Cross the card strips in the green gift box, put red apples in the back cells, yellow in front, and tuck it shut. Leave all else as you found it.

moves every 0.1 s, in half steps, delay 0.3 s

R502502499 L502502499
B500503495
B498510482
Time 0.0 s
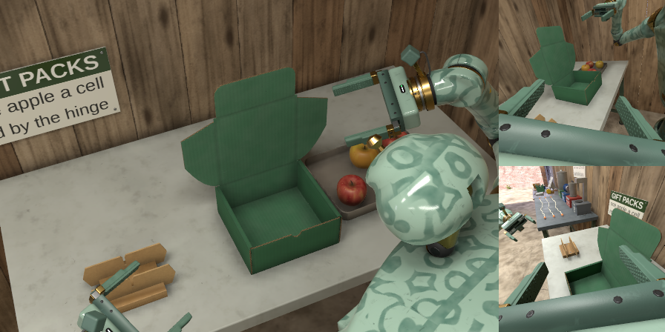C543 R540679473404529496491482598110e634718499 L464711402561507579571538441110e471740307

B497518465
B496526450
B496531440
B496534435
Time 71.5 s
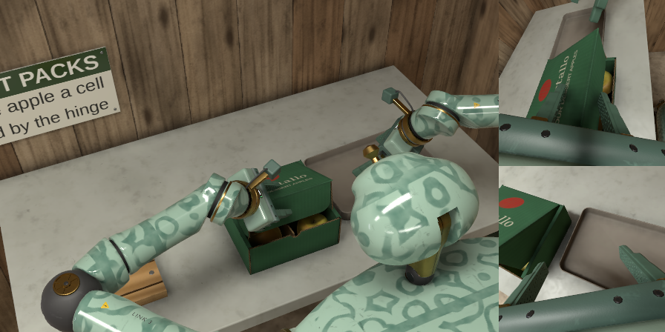C543 R561731500448579533554500584110e657675459 L516729467553563557536545418051e433696386

R500504500
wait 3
L502512496505500503500
L502522490511500506500
L505528488514500507500
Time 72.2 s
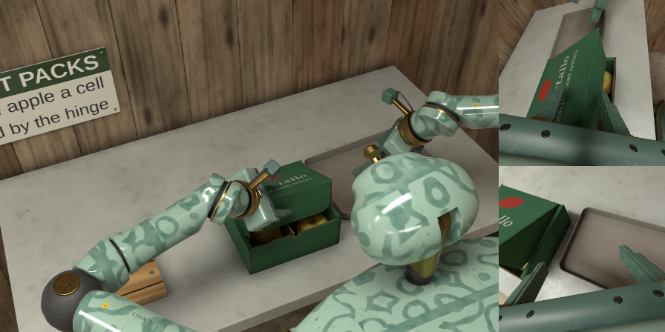C543 R561731500448579533554500584110e657675459 L516729467553563557536545418051e433696386

L505528488515500508500
L502524490514500507500
L503522492510500505524
L507524483500500500500
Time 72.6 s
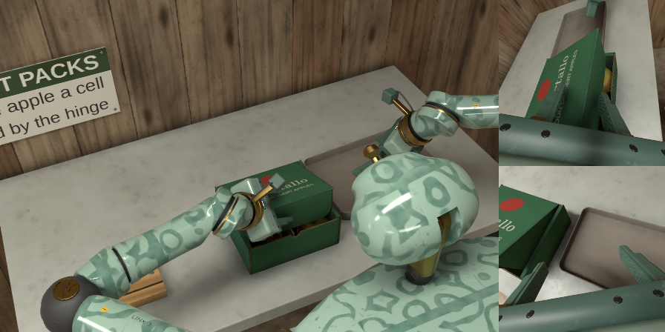C543 R561731501448579533554500584110e657675459 L517733465550560563534553422052e433698384

L509528477490500498521
L510534478483500493500
L510538481478500490500
L508538485479500491500
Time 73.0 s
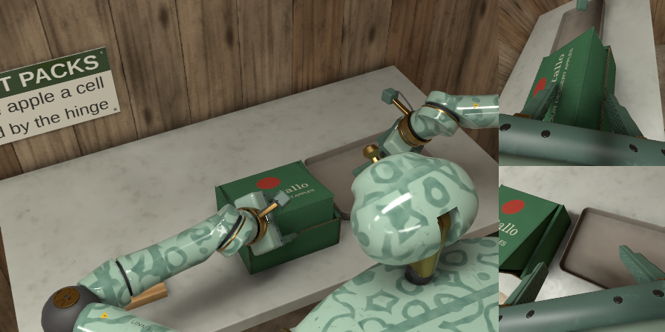C543 R561731501448579533554500584110e657675459 L518738462549558565533556424084e432702383

L506536489483500493500e505504506
L503530495490500495500e503500503
L500524497493500498500e503504503
L499514498e501504502
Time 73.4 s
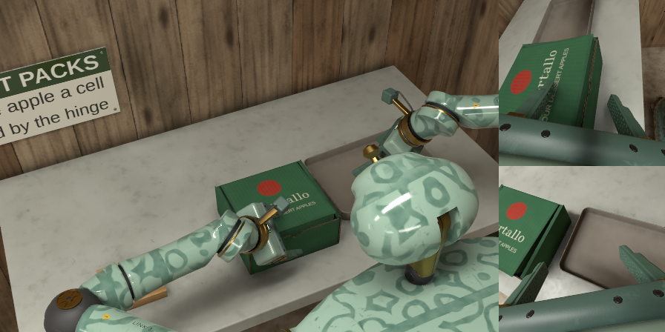C543 R561731501448579533554500584110e657675459 L520745459553564556536543417084e433705383

Le501500502
hold
hold
L500482500
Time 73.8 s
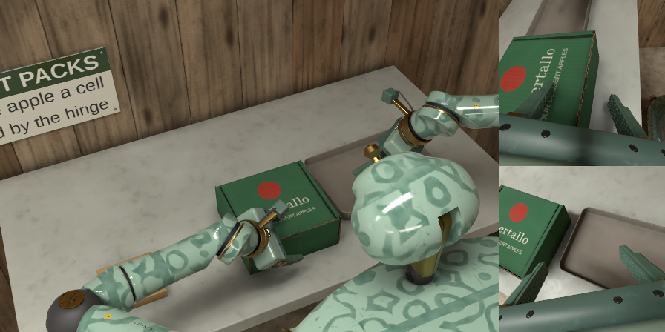C543 R562731500448579533554500584110e657675459 L520748458554565554537540416084e433705384

L496454498497500500506
L473432497
L448428492498498501509
L424438489497498503500
L410456488495498504508e479464436
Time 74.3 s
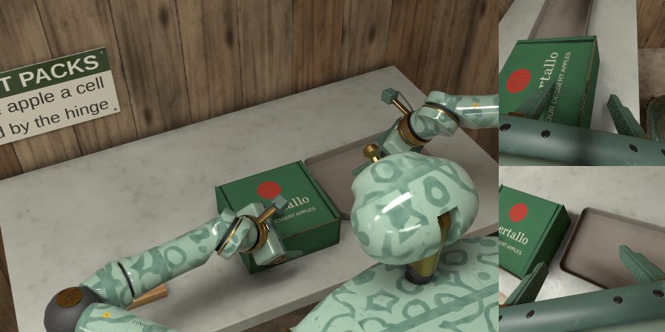C543 R561731501448579533554500584110e657675459 L519744458554565554537539416089e433703383

L406466489494498505500
L409468489497498505504
L426474491498498504500
L449484494497498503500
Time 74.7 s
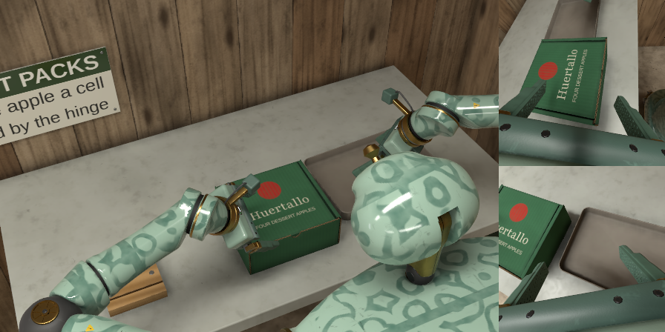C543 R561731501448579533554500584110e657675459 L504731456551568553537538415106e428694372

L476494497
hold
hold
hold
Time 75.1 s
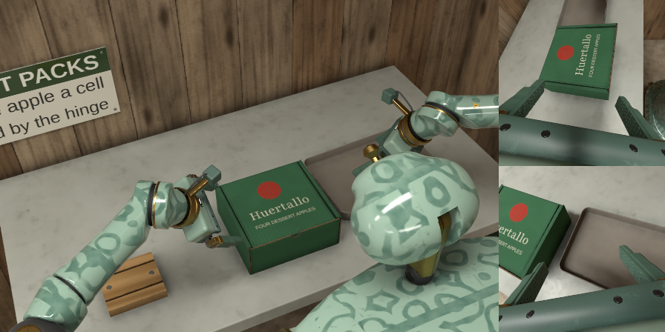C543 R561731500448579533554500584110e657675459 L487725454548570552537537415110e426692362

hold
hold
hold
hold
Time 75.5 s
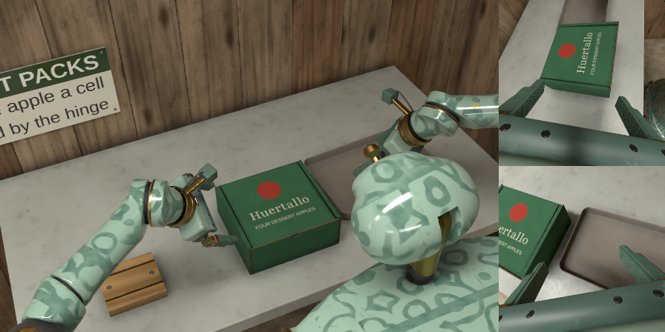C543 R561731501448579533554500584110e657675459 L487724455548571552537537415110e426692362

hold
hold
hold
hold
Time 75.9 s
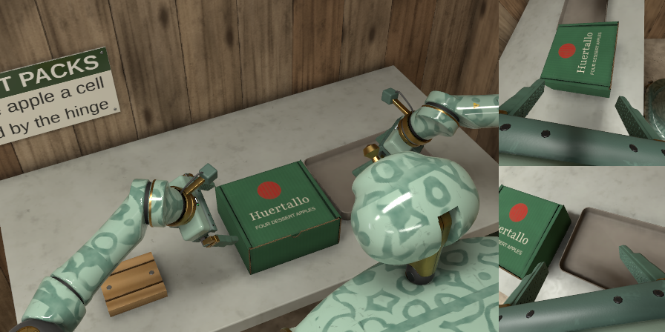C543 R561731501448579533554500584110e657675459 L487724455548571552537537415110e426692362

done
